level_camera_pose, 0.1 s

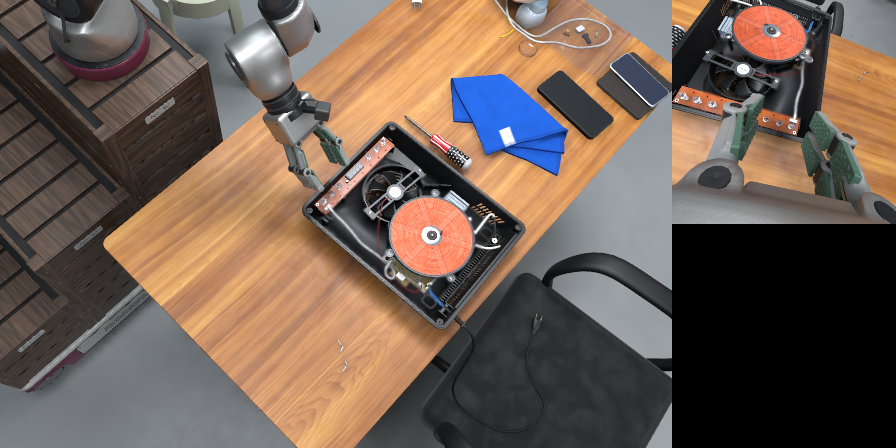R 51 1022 512, 49 76 -43, -66 0 -75, 58. Camera 1148, 7 93 37, 100 -7 0
R513755378549576457434500425058

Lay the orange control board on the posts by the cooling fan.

R506748384549576457434500425079
